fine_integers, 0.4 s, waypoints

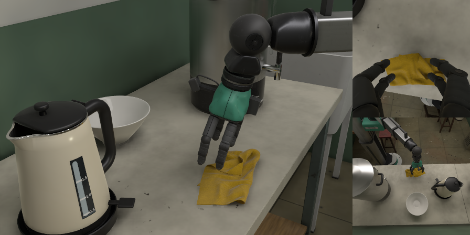R 511 -652 75, 4 -21 -98, -98 -20 0, 84, tips 18 -52 147, 18 48 147, -18 45 147, -18 -46 147. Camera 1111 -345 479, -74 -51 -44, -55 83 -3
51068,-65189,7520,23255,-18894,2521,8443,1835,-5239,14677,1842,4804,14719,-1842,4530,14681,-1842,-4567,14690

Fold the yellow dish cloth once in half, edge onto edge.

53429,-64771,7569,20358,-21632,2254,5437,1835,-3825,14677,1842,2965,14719,-1842,2601,14683,-1842,-2705,14692
